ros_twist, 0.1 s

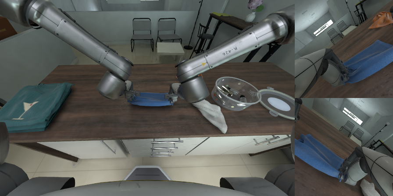R 500 -136 947, 8 3 -100, 100 1 8, 0, tips 16 36 133, 24 50 134, 5 51 135, -11 51 132. L 509 94 956, 8 -4 -100, -100 5 -8, 0, tips 16 -35 134, 24 -51 134, 8 -52 136, -11 -51 132. Base. Head 0 49. Camera 134 0 1379, 66 0 -75, 0 -100 0

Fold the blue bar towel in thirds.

right_twist: {linear: {x: 0.008, y: 0.002, z: 0.013}, angular: {x: 0.00, y: 0.00, z: 0.00}}
right_gripper: {position: 0.000}
right_thumb: {thumb_x: 0.000, thumb_y: 0.000, thumb_z: 0.000}
right_index: {index_x: 0.000, index_y: 0.000, index_z: 0.000}
right_middle: {middle_x: 0.000, middle_y: 0.000, middle_z: 0.000}
right_ring: {ring_x: 0.000, ring_y: 0.000, ring_z: 0.000}
left_twist: {linear: {x: 0.037, y: 0.000, z: 0.080}, angular: {x: 0.00, y: 0.00, z: 0.00}}
left_gripper: {position: 0.000}
left_thumb: {thumb_x: 0.000, thumb_y: 0.000, thumb_z: 0.000}
left_index: {index_x: 0.000, index_y: 0.000, index_z: 0.000}
left_middle: {middle_x: 0.000, middle_y: 0.000, middle_z: 0.000}
left_ring: {ring_x: 0.000, ring_y: 0.000, ring_z: 0.000}
cmd_vel: {linear: {x: 0.000, y: 0.000}, angular: {z: 0.00}}
head: {pan: 0.00, tilt: 0.00}
